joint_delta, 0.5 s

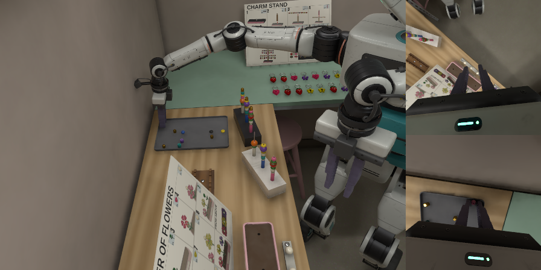R joints 89 77 -113 43 -74 69 -165, 378 -747 18, 6 -8 -99, -77 -64 0, 22. L joints 112 4 -89 57 107 -105 55, 520 20 298, 0 0 -100, 0 100 0, 30. Torso joints 335. Base. Camera 1020 138 864, -53 -54 -66, -66 75 -9

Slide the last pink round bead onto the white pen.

R501500500501500500500478 B500500500
